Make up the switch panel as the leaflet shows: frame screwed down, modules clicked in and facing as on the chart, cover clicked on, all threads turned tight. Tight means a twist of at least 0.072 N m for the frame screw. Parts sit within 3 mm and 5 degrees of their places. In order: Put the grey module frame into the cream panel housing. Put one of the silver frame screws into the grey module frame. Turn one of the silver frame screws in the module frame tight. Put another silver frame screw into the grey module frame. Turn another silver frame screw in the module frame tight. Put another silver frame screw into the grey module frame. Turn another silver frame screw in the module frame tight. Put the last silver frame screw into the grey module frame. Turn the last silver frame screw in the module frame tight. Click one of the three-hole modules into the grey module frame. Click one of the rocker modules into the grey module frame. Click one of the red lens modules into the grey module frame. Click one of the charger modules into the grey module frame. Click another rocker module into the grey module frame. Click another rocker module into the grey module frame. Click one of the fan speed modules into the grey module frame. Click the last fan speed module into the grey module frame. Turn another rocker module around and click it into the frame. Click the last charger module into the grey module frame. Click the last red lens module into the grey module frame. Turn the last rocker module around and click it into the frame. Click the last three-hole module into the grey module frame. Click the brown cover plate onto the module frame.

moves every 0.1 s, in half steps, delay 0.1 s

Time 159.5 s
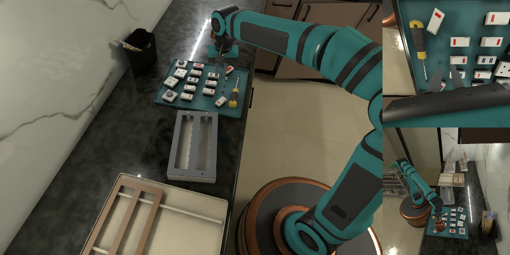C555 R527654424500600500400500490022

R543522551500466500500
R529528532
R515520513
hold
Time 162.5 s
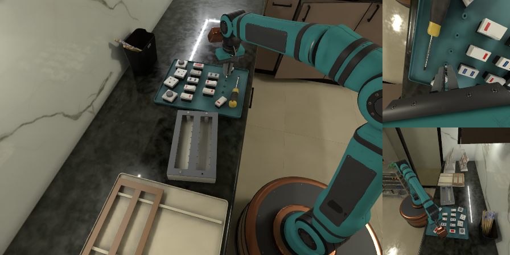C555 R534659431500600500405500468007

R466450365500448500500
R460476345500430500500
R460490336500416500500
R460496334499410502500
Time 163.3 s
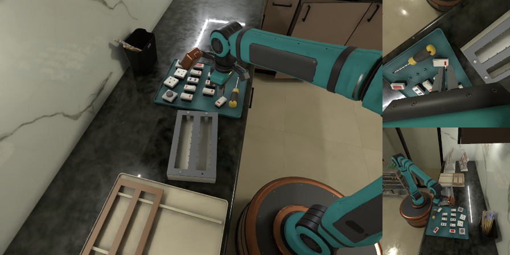C555 R521651383501600501458501409007

R462498333498406501500
R460498333496406501500
R459498333496406500500
R459498333496408500500
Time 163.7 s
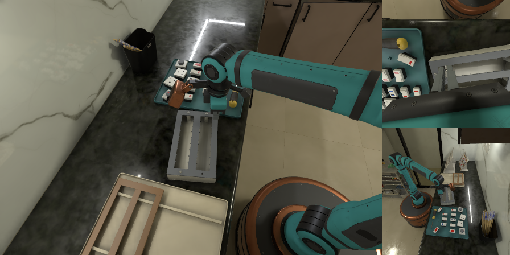C555 R514650357500600501510501400007

R458498335498412502500
R462500342498426501500
R464500355497442501500
R470504373497462501500
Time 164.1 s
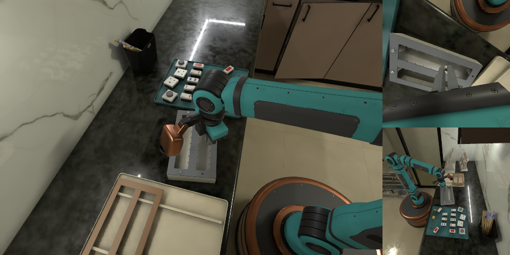C555 R508650331500600501554501416007

R474510397497478501500
R481518427
R488524454
R495520478
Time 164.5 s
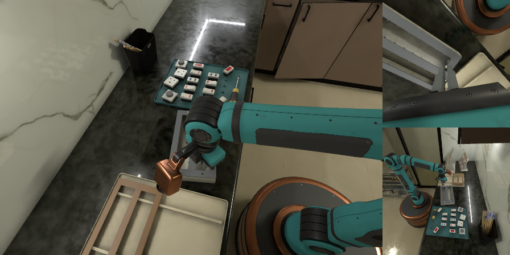C555 R504652315500600501565500424007

hold
hold
R501500498500498500500
hold
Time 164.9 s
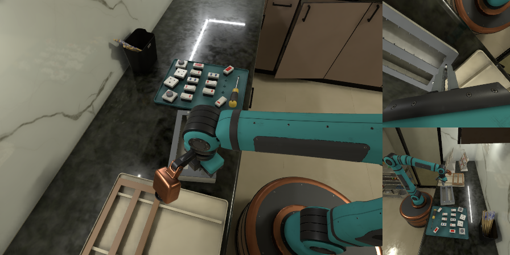C555 R503655313500600500565500424007

hold
hold
hold
hold
R502498501
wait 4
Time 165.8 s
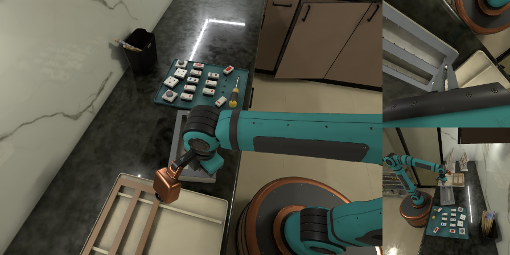C555 R503655313500600500565500424007

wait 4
R501500498
R501504498
R501508498
R501510498
R503512500
R503512500
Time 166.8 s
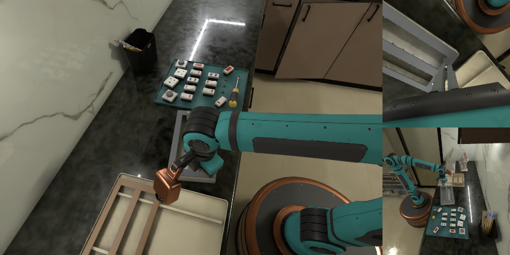C555 R503656313500600500565500424007

R502512501
R500512500
R500512500
R501512498
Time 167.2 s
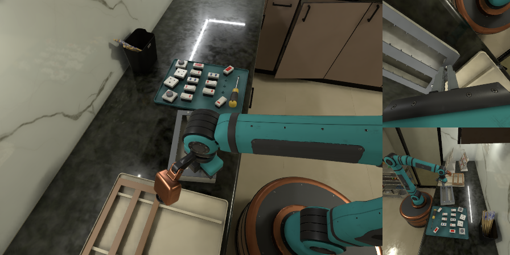C555 R503659313500600500565500424007

R503510500
hold
R501498498
hold
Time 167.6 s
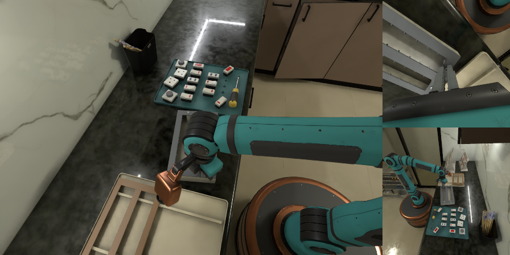C555 R503660313500600500565500424007

hold
hold
hold
hold
R503498500500546500500
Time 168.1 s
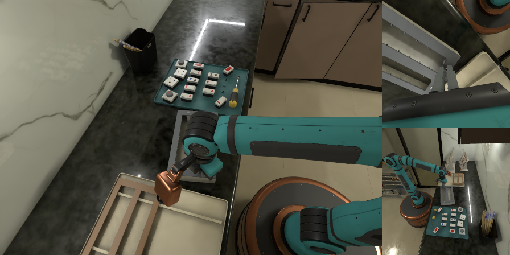C555 R503660313500600500565500424007

R503498500500594500500
R503498500500632500500
R503498499502642501500
R502498501502646501500
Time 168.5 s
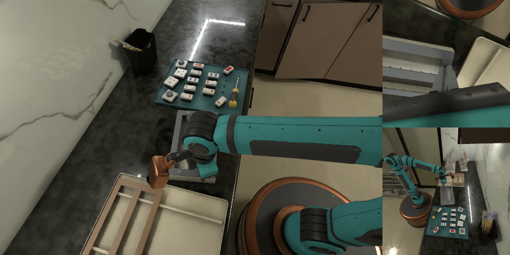C555 R503660313500600500511500401007

R502498500502646500500
R502498500502646500500
R502498499502646499500
R502498499503646501500
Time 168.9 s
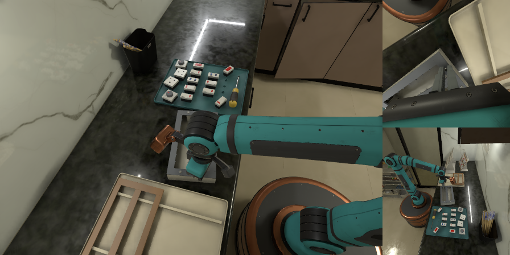C555 R503660313500600500435500424007

R502498499503646500500
R501498498503646500500
R501498498500646500500
R502498499500646500500
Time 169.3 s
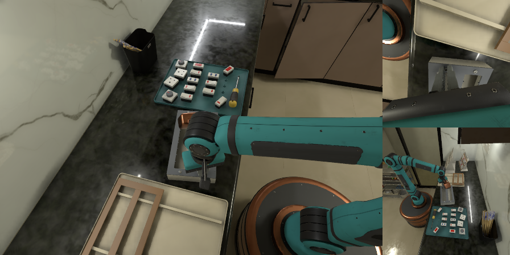C555 R503660313500600501400500497007

R502498500500648500500
R502498500500648500500
R502498499500648500500
R502498499500646500500
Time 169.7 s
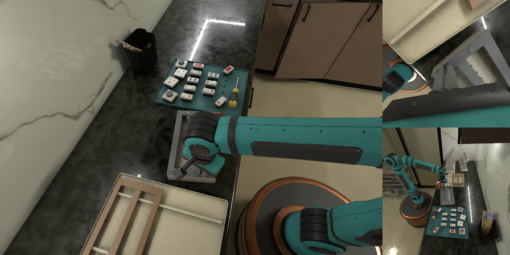C555 R503660313500600501431499572007

R501498499499646499500
R501498498497636501500
R501498498497596501500
hold
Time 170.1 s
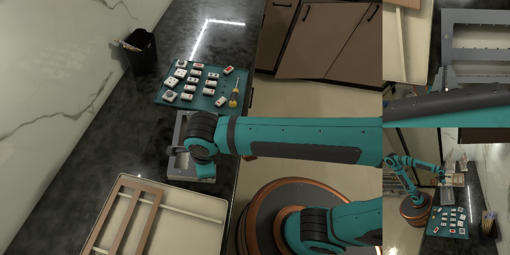C555 R503660313500600501499499600007

hold
hold
R502498500
R502498500500500500511
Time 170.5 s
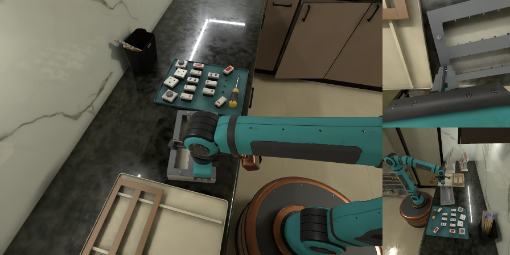C555 R503660313500600500507500600007

R502498500500502500500
hold
R502498500500474500500
R502500500500428500500
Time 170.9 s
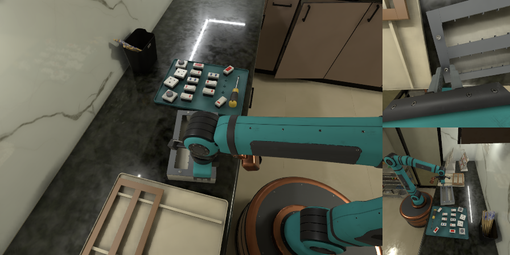C555 R503660313500600500505500600018

R500500500500388500500
R500500498500366500500
R500500498500358500500
R503500499500356500500
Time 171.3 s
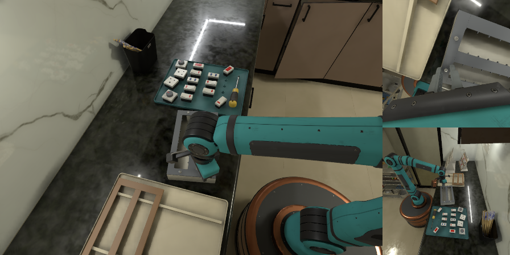C555 R503660313500600500442500581018

R503500500500356500500
R503500500501356501500
R502498499501356502500
R502498499501356502500
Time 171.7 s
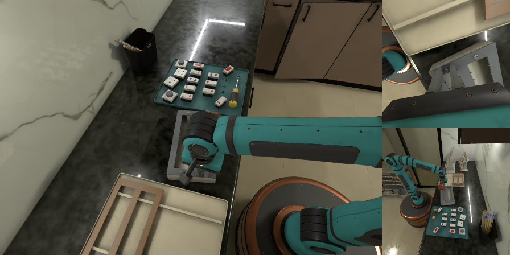C555 R503661313500600500401500513018

R502496500500356500500
R502498500500356500500
R502498501500356500500
R501498498499356502500
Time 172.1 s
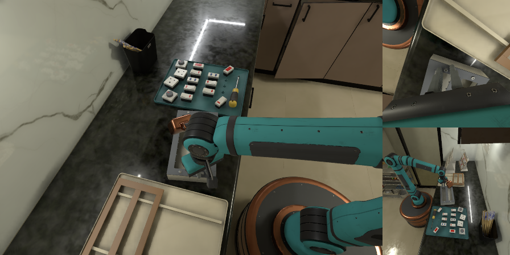C555 R503661313501600501422501437018

R501498498499356502500
R502498499498356501500
R503498501500358500500
R502498499500358500500
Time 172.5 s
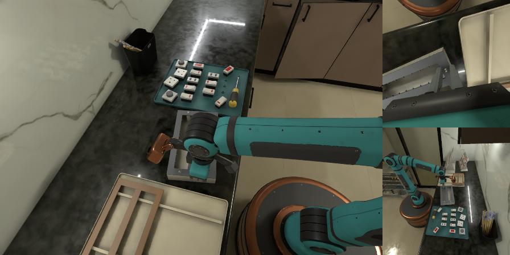C555 R503661313500600500493500400018

R502498500500358500500
R502498500498356500500
R502498501498356499500
R500498500498356499500
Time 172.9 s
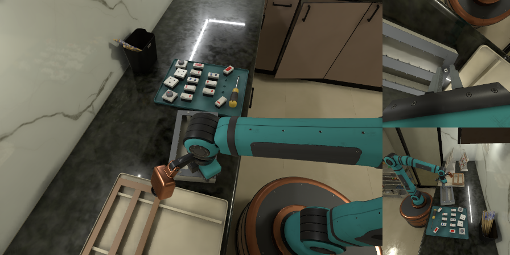C555 R503661313500600500567500426018

R500498500500356500500
R502498499500356500500
R502498499500356500500
R502498500500356498500
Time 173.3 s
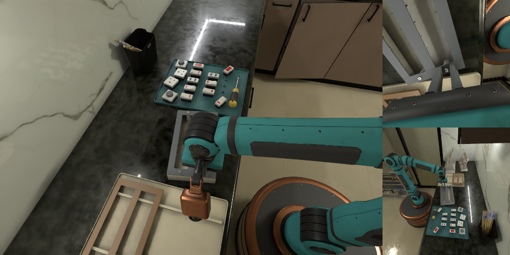C555 R503661313499600500600501498018

R502498500500356498500
R502498500500356498500
R502498501500364500500
R501498498500402500500
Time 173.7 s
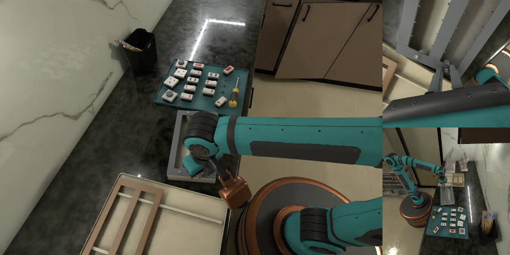C555 R503661313500600500570500571018

R501498499500446500500
hold
hold
hold
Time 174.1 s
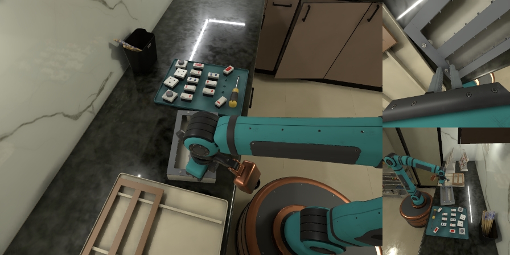C555 R503661313500600500551500586018

hold
R502498499500500500482
hold
hold
hold
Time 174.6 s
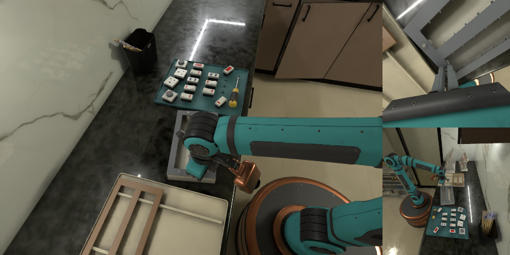C555 R503661313500600500551500586008

R502498499500524500500
R502498499500568500500
R502498499500610500500
R502498499500634500500
R500498500500640500500
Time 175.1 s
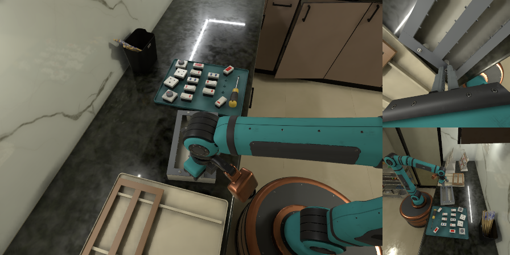C555 R503661313500600500580500560008

R500498500500642500500
R500498500499644502500
R502498500502644502500
R502498500502644502500
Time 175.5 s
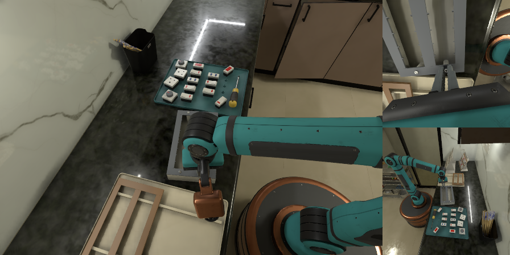C555 R503661313501600500599499484008

R502498499501644502500
R502496499501644502500
R500496500501644502500
R500496500502644501500
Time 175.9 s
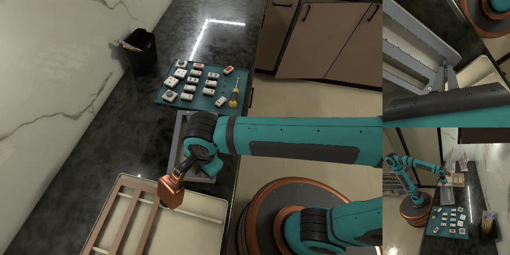C555 R503661313501600500556499417008

R500496500502644501500
R500496500502644501500
R502496500502644502500
R502496500502644502500
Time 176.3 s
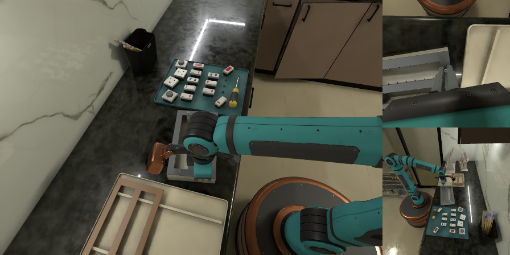C555 R503661313500600499478499403008

R502496499503644501500
R502496499502642499500
R501496499501642499500
R502496501501644498500
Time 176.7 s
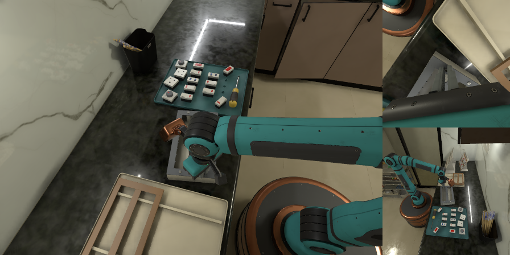C555 R503661313499600500414499449008

R502496501500644500500
R502496500500644500500
R502496500500644500500
R502496500500644498500
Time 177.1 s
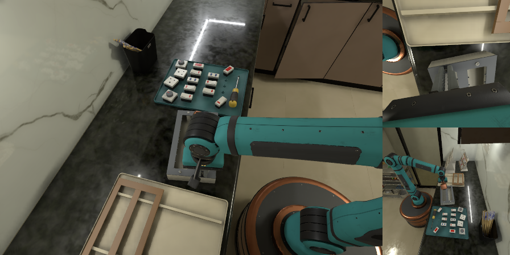C555 R503661313499600500404499528008

R502496499499644498500
R502496499499644498500
R501496499500644500500
R502496501500638500500
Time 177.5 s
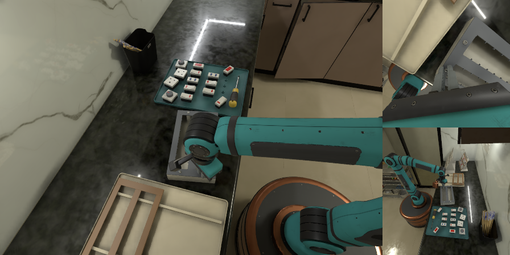C555 R503661313500600500454500589008

R502496501500602500500
R502496500498558500500
hold
hold
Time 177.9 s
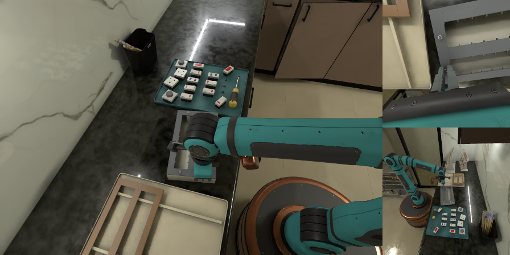C555 R503661313500600500507500600008

R502496500500502500500
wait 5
R502494500
hold
hold
R502494500500500500510
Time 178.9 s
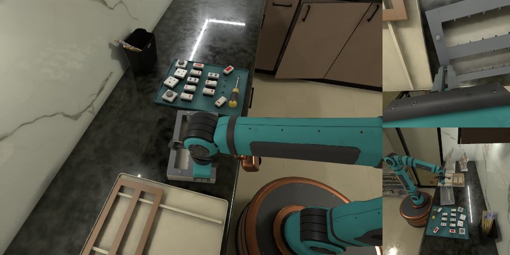C555 R503661313500600500509500600008

hold
hold
hold
R502500500500478500500
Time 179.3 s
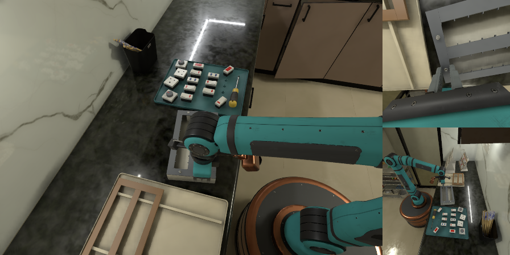C555 R503660313500600500509500600018

R502498500500434500500
R502498500500392500500
R502498500500366500500
R502498498500356500500
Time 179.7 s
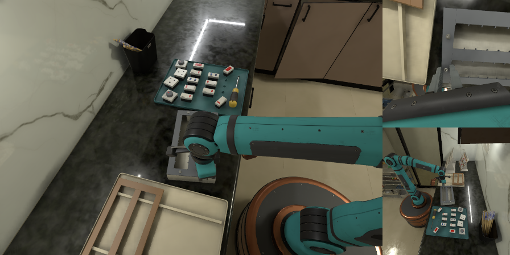C555 R503660313500600500462500593018

R503498499500354500500
R501498498502352501500
R500498500501352501500
R502498499501352502500
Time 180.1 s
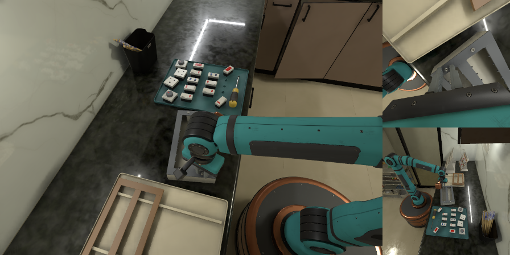C555 R503660313500600500406500534018

R502498499500352500500
R502498500500354500500
R502498500500354500500
R502498501499354502500
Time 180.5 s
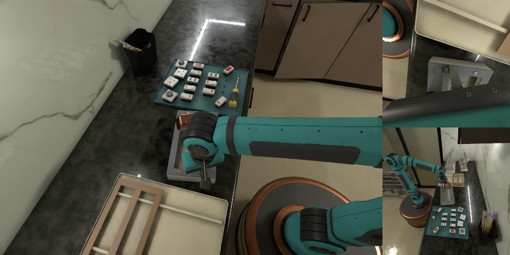C555 R503661313501600500411501454018

R503496499499352502500
R503496500499352502500
R502498499500352500500
R502498499500352500500
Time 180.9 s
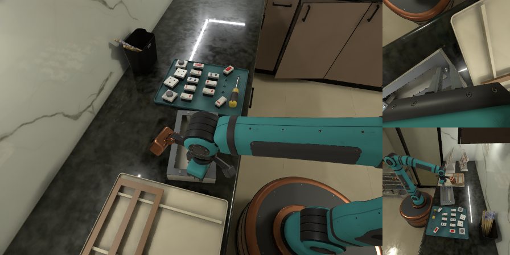C555 R503660313500600500475500403018

R502498500500354500500
R502498500498354500500
R502498500498354500500
R502498501498352499500
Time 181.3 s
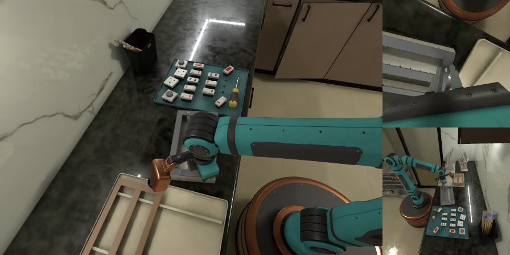C555 R503660313500600500555500416018

R500498500500352500500
R501498499500352500500
R502498499500354500500
R502498499499354498500
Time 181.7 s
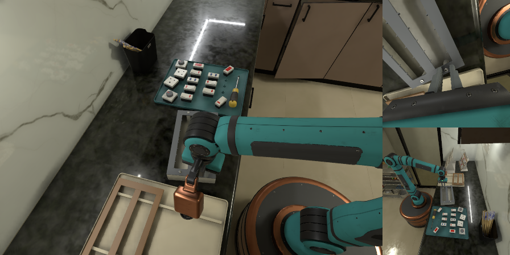C555 R503660313499600500599501485018

R502498500500354498500
R500498500500352498500
R502498501500352500500
R502498501500374500500
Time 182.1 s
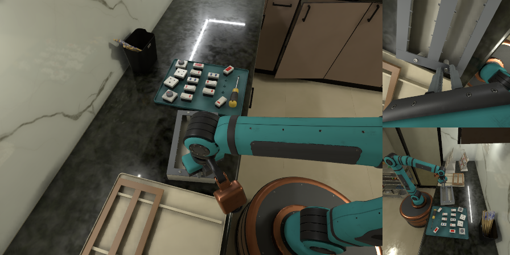C555 R503660313500600500578500563018

R503498500500418500500
R502498499502460499500
hold
hold
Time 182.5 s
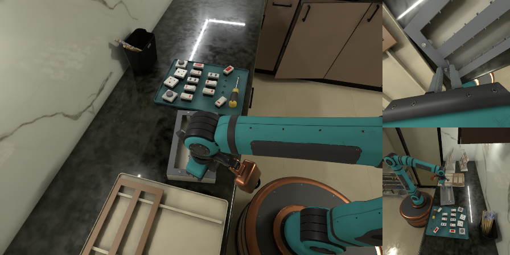C555 R503660313500600500550500586018

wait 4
R502500499
hold
hold
hold
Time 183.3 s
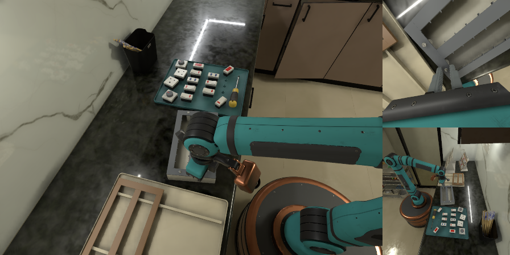C555 R503661313500600500550500586018

R502498499500500500482
hold
hold
hold
R500498500500506500500
